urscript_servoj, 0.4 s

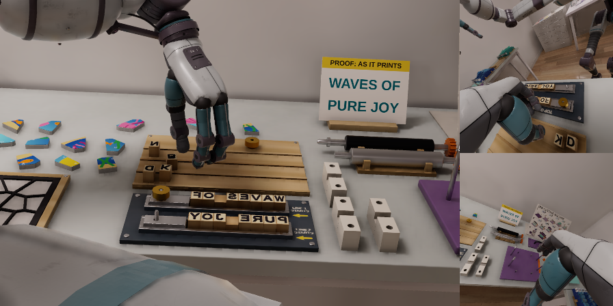R joints 129 63 -63 101 -105 89 -146, 774 -385 313, 0 0 -100, 100 0 0, 119, tips 21 -14 152, 30 130 154, 6 130 155. L joints 132 31 -99 71 133 -80 -82, 817 86 75, 0 1 -100, 45 90 1, 34, tips 22 -31 153, 34 -85 155, 9 -85 155. Torso joints 281. Camera 26 -273 502, 84 32 -45, 37 -93 5
servoj([2.2498, 1.1062, -1.0915, 1.7606, -1.8332, 1.5547, -2.5485]) # right
rq_move(0) # right
set_thumb([0.021, -0.014, 0.152]) # right
set_index([0.030, 0.130, 0.154]) # right
set_middle([0.006, 0.130, 0.155]) # right
servoj([2.2968, 0.5462, -1.7193, 1.2421, 2.3139, -1.3876, -1.4271]) # left
rq_move(183) # left
set_thumb([0.022, -0.031, 0.153]) # left
set_index([0.034, -0.085, 0.155]) # left
set_middle([0.009, -0.085, 0.155]) # left
set_torso([0.281])

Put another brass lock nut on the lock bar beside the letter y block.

servoj([2.2489, 1.1071, -1.0915, 1.7610, -1.8331, 1.5537, -2.5486]) # right
servoj([2.3719, 0.5790, -1.8443, 1.3110, 2.1919, -0.9301, -0.7828]) # left
set_thumb([0.021, -0.031, 0.153]) # left
